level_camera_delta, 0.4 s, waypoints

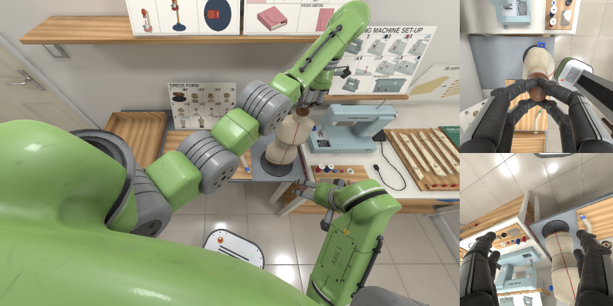R 300 554 169, 15 93 34, -92 0 40, 126, tips 18 -74 147, 18 74 147, -18 74 147, -18 -74 147. L 287 433 483, 0 100 0, -1 0 -100, 0, tips 20 7 145, 18 -6 145, -18 -4 146, -18 8 146. Base. Camera 1655, 0 85 52, 100 0 0

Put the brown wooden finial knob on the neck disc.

R501500501500500500500t500500500i500500500m500500500r500500500 L501502499500599500500t499493497i500514494m500516492r500483492 B499500500
